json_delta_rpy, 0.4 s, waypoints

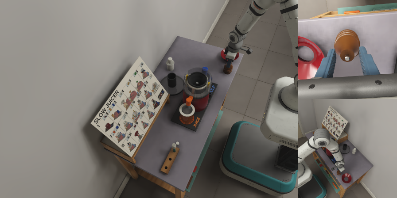R 424 -217 86, 0 0 -100, 3 100 0, 41. Camera 349 774 1177, 33 -43 -84, -89 -45 -12

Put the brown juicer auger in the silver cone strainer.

{"arm": {"position": {"x": 0.1, "y": 0.0, "z": -0.2}, "rotation": {"roll": 0.0, "pitch": -0.1, "yaw": 0.0}, "grip": 0.14}}
